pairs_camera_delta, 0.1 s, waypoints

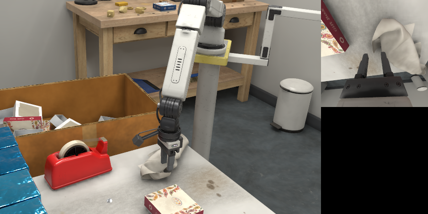R 20 171 1205, -5 90 44, -47 -41 78, 30. Camera 1497, 5 -90 -44

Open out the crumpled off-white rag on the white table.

position x=+9 y=+27 z=+6 rotation rx=+0.1 ry=-2.7 rz=-1.3 grip=-2
